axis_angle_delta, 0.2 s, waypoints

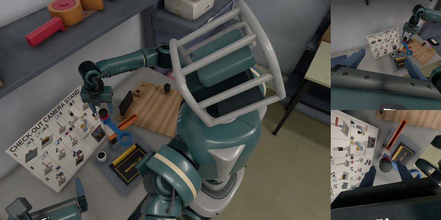R 473 108 315, 2 1 -100, -78 -62 -2, 59. L 209 432 538, 80 -34 -50, -46 -88 -14, 110. Base. Camera -97 400 1039, 39 -49 -78, -79 -62 -1

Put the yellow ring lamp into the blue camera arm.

right position: 0.8 -1.6 0.6; rotation: -0.79 -0.60 -0.09 2.6
left position: 0.0 0.0 0.0
base: 0.0 0.0 0.0
